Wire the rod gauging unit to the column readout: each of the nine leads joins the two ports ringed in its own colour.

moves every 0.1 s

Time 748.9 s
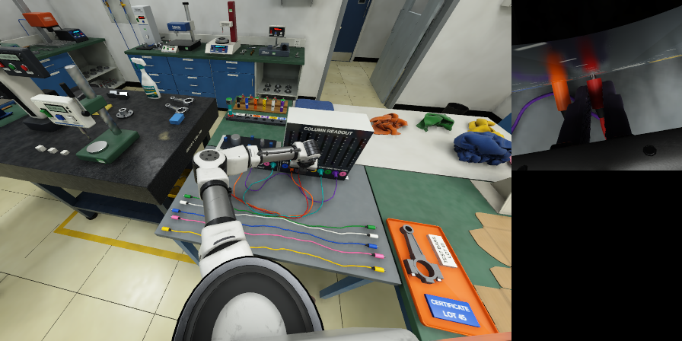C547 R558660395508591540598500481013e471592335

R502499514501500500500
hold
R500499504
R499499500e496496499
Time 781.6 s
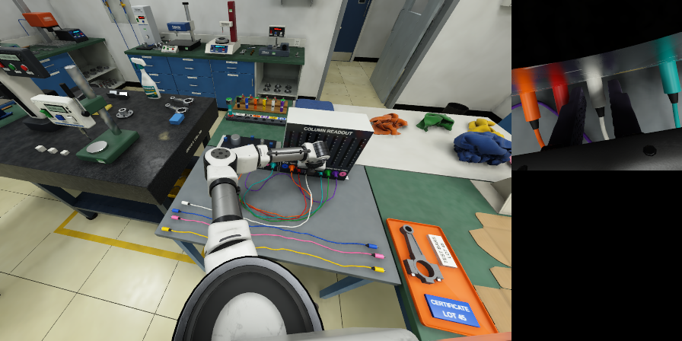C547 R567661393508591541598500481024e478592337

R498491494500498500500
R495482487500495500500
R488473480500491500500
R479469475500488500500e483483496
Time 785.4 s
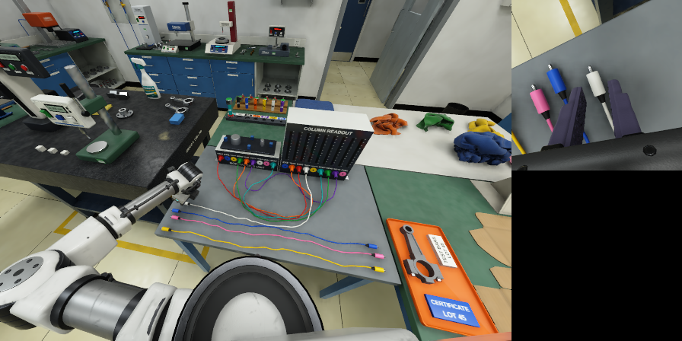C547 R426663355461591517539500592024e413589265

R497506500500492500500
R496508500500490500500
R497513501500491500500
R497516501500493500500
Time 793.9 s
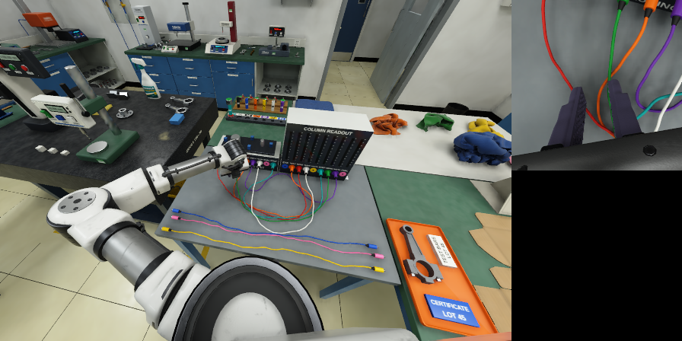C547 R477648377485591540593499536024e421581291

R454502470499480500500e485497465
R454501470500481501500e487497465
R454501470500481501500e489498465
R455501470500480500500e490499464
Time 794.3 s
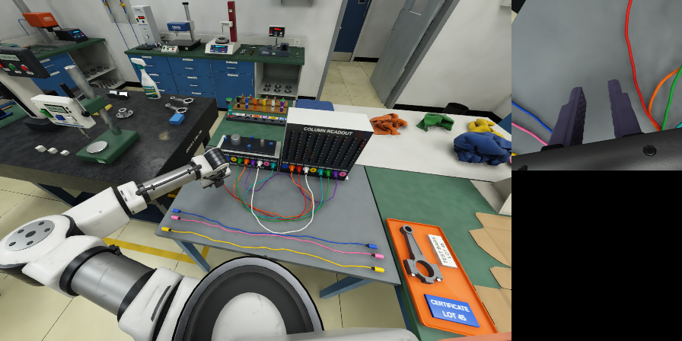C547 R457648364474591533579500561024e414580275

R455502470500480500500e492500464
R455502470500481500500e494498465
R455503471499481500500
R457508475500480500500
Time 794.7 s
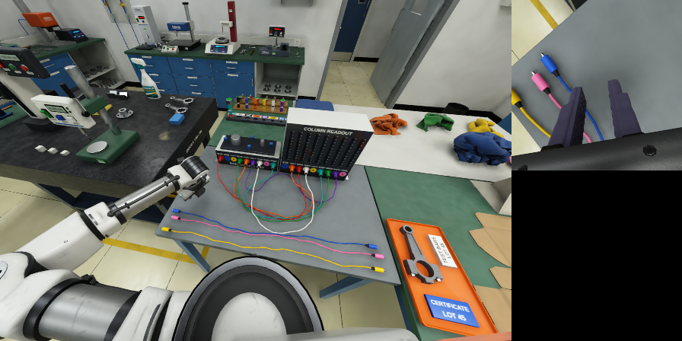C547 R437649351466591525558500582024e412580260

R460517480500481501500
R467524489500483501500e500511494
R475528496500486500500
R484524500500491500500
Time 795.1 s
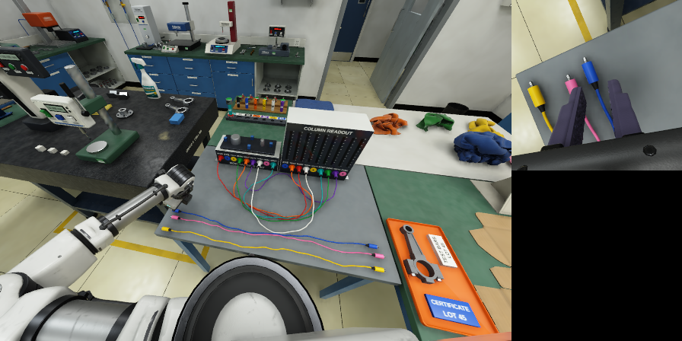C547 R423658346461591515535499594024e411585255

R490516501500494500500
R495508501
hold
hold
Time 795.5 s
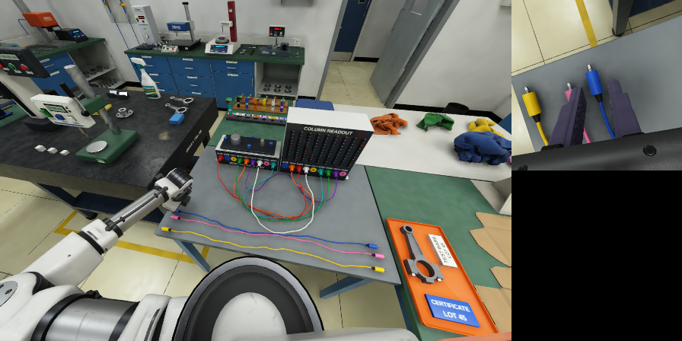C547 R420662346460591513530499595024e412588256

hold
R499503501499497500500
R497508501499495500500
R495515501500494501500
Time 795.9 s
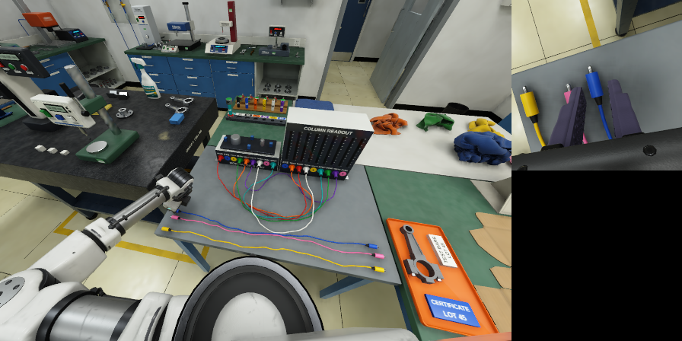C547 R419665347459591510526500597024e412589257

R495519501500494501500e502511507
R496517501500496500500e501507504
R498511501
R500506500
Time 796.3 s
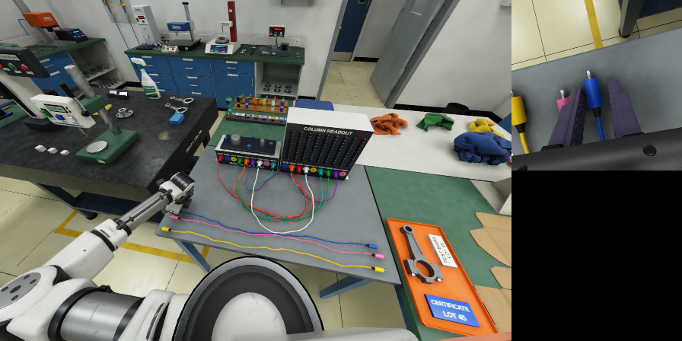C547 R417671347459591509521500598024e412593259

hold
hold
R500500500500500500476
hold
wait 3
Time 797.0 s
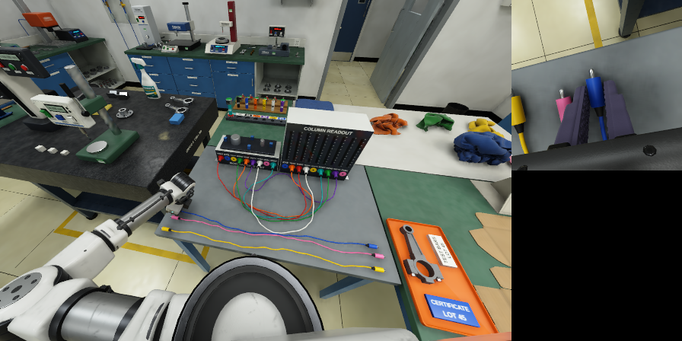C547 R417671347459591509521500598016e412593259

hold
hold
hold
R502491503500503500500
R504479506500507500500
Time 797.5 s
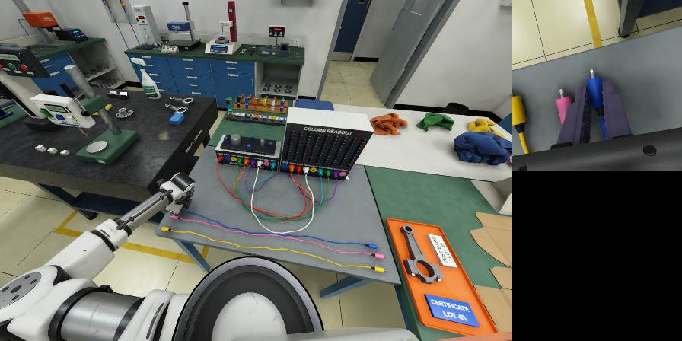C547 R418670347459591509523500597013e412592259

R507466510500512500500e498480499
R511459515500516500500e498473501
R516464520500518500500e499477505
R519474524500519500500e501484512
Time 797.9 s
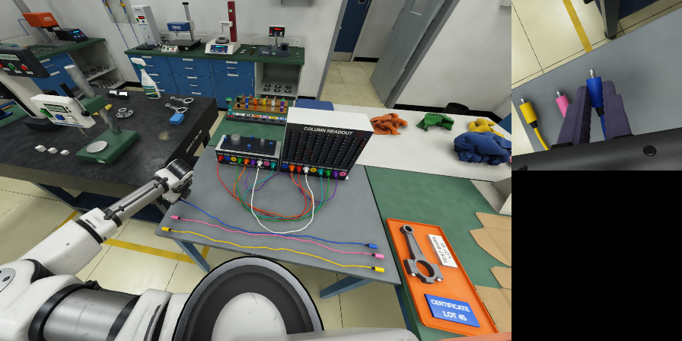C547 R422655354462590518543500590013e412583260

R521487526500519500500e502492516
R523495528500519500500e503498519
R525499529500519499500e503501519
R525500529500519499500e504502520
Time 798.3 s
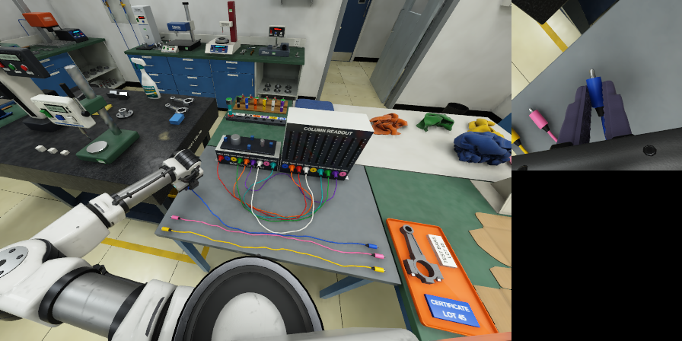C547 R432651365468591528567500574013e413581268

R524500528500519500500e504501519
R524499528501519500500e505500520
R525499528501519500500e505499519
R525500528500519500500
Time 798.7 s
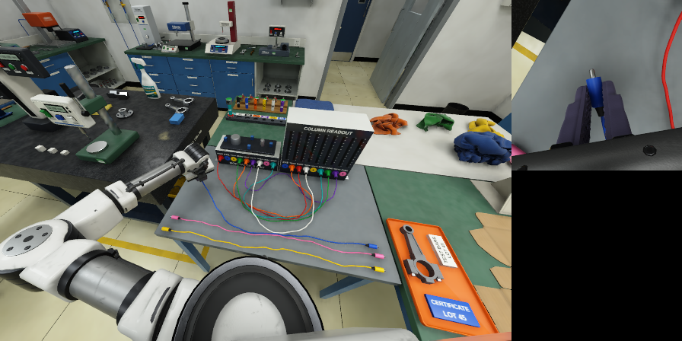C547 R442651376476591535583500556013e415581277

R525500528500519500500
R525500528500519500500
R525499527500519500500
R525500527500519499500e509501521
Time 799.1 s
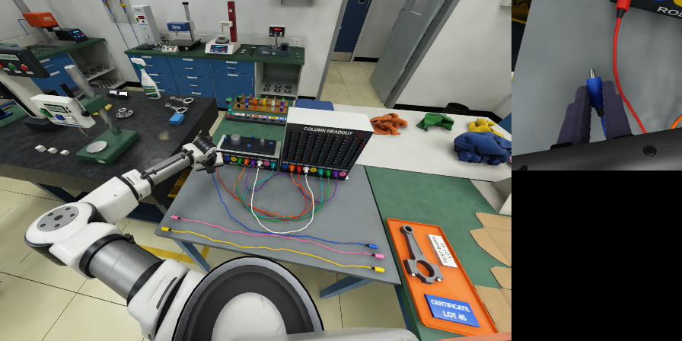C547 R454651389488591540596501526013e418582286

R524504528500519499500e510503521
R521510528501519500500e511508522
R517517526501517500500
R511521523500514500500
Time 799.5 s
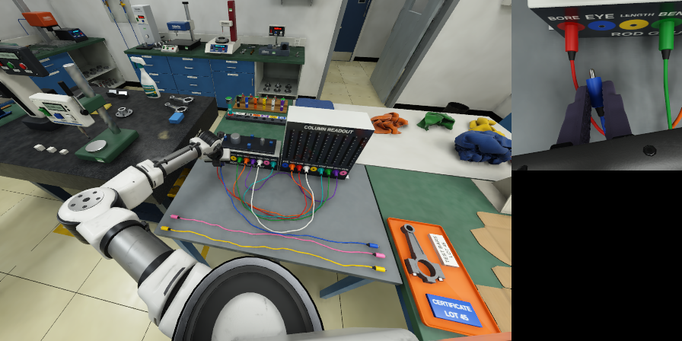C547 R462653400499591542600500502013e423584296

R507517517500510500500
R504514510500506500500
R501507505
R500503501500501500500
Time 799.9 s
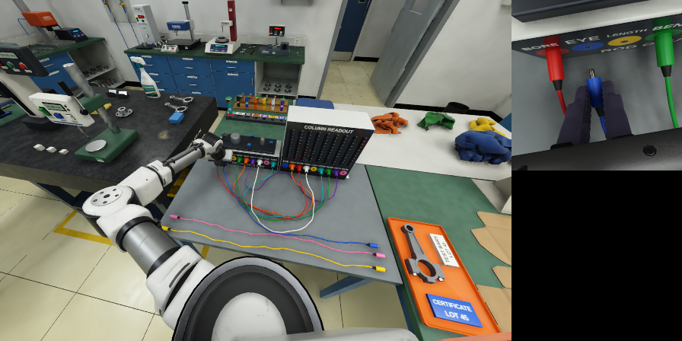C547 R465659406505591542599500489013e426588300

hold
hold
hold
R500498507500504500500
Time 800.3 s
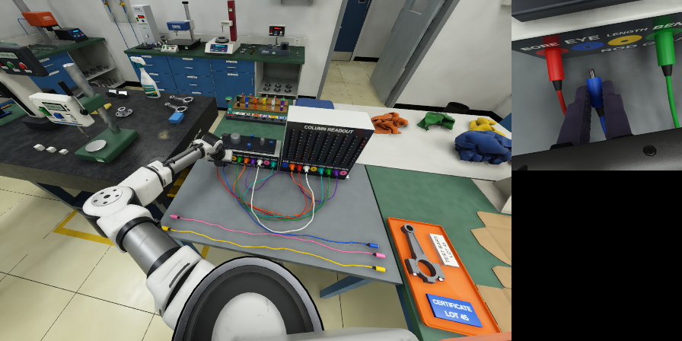C547 R465659406505591542599500488013e426589300

R501497514500508500500
R502498515500507500500
R502499513
R502499514
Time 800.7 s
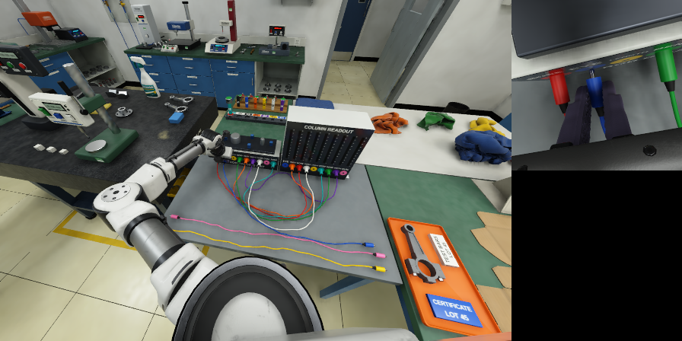C547 R466659411509591541598500480013e429590304

R503500515
R502500513
hold
R500499504
